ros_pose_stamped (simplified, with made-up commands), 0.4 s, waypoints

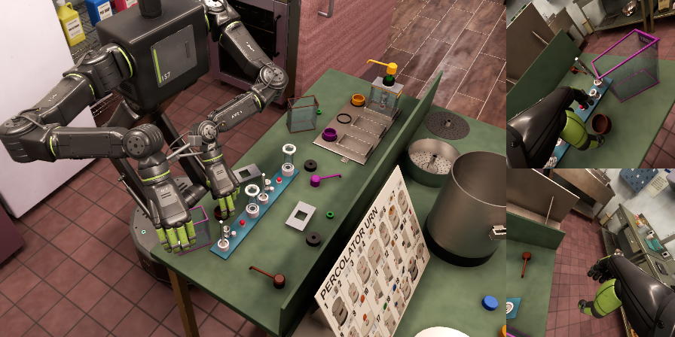R 541 -398 263, 1 0 -100, 93 -37 1, 50, tips 15 14 124, 21 79 125, 4 80 125, -12 80 122, -27 82 109. L 427 -174 54, 1 0 -100, -94 34 -1, 62, tips 15 -9 125, 24 -85 125, 7 -86 126, -10 -40 66, -22 -39 59. Base. Camera 1033 -721 1066, -45 52 -73, 76 65 -1
right_pose: {position: {x: 0.5411, y: -0.3982, z: 0.2629}, orientation: {x: 0.826, y: 0.563, z: 0.002, w: 0.002}}
right_gripper: {position: 0.0503}
right_thumb: {thumb_x: 0.0150, thumb_y: 0.0142, thumb_z: 0.1241}
right_index: {index_x: 0.0210, index_y: 0.0794, index_z: 0.1252}
right_middle: {middle_x: 0.0041, middle_y: 0.0797, middle_z: 0.1254}
right_ring: {ring_x: -0.0124, ring_y: 0.0799, ring_z: 0.1218}
right_little: {little_x: -0.0272, little_y: 0.0817, little_z: 0.1091}
left_pose: {position: {x: 0.4271, y: -0.1736, z: 0.0542}, orientation: {x: -0.576, y: 0.817, z: -0.002, w: 0.002}}
left_gripper: {position: 0.0619}
left_thumb: {thumb_x: 0.0150, thumb_y: -0.0086, thumb_z: 0.1245}
left_index: {index_x: 0.0242, index_y: -0.0855, index_z: 0.1254}
left_middle: {middle_x: 0.0068, middle_y: -0.0856, middle_z: 0.1257}
left_ring: {ring_x: -0.0098, ring_y: -0.0399, ring_z: 0.0655}
left_little: {little_x: -0.0218, little_y: -0.0393, little_z: 0.0591}
base: {forward: 0.0000, left: 0.0000, turn_left: 0.000}

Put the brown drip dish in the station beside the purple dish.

right_pose: {position: {x: 0.5409, y: -0.3977, z: 0.2641}, orientation: {x: 0.826, y: 0.563, z: 0.002, w: 0.002}}
right_gripper: {position: 0.0506}
right_thumb: {thumb_x: 0.0151, thumb_y: 0.0148, thumb_z: 0.1245}
right_index: {index_x: 0.0209, index_y: 0.0797, index_z: 0.1252}
right_middle: {middle_x: 0.0040, middle_y: 0.0795, middle_z: 0.1254}
right_ring: {ring_x: -0.0125, ring_y: 0.0806, ring_z: 0.1217}
right_little: {little_x: -0.0271, little_y: 0.0818, little_z: 0.1091}
left_pose: {position: {x: 0.4262, y: -0.1734, z: 0.0515}, orientation: {x: -0.576, y: 0.817, z: -0.002, w: 0.002}}
left_gripper: {position: 0.0551}
left_thumb: {thumb_x: 0.0150, thumb_y: -0.0126, thumb_z: 0.1245}
left_index: {index_x: 0.0232, index_y: -0.0825, index_z: 0.1254}
left_middle: {middle_x: 0.0058, middle_y: -0.0826, middle_z: 0.1252}
left_ring: {ring_x: -0.0098, ring_y: -0.0399, ring_z: 0.0656}
left_little: {little_x: -0.0216, little_y: -0.0393, little_z: 0.0591}
base: {forward: 0.0000, left: -0.0002, turn_left: 0.000}
